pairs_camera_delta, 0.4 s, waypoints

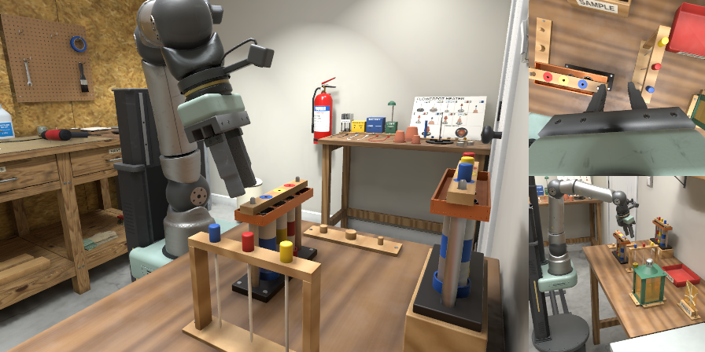R -31 10 465, 33 93 14, -28 23 -93, 39. Camera 312, -2 -97 -24

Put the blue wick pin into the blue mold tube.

position x=-25 y=+16 z=-44 rotation rx=+0.8 ry=+30.5 rz=+7.5
